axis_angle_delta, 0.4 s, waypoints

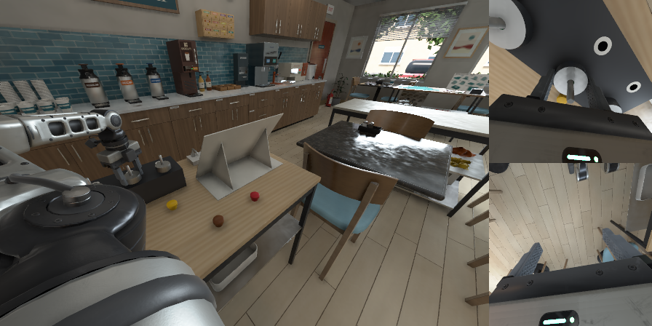R 311 -257 445, 0 0 -100, 0 100 0, 110. L 115 693 119, 0 0 -100, 86 51 0, 56. Base. Head 48 32. Camera 100 66 479, 57 63 -54, 74 -67 0

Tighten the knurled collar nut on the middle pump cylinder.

right position: 0.0 0.1 0.0
left position: -0.1 0.2 -0.1; rotation: 0.00 0.04 -1.00 22.0; gripper: 4.3
base: 0.0 0.0 0.0
head: -0.1 0.0
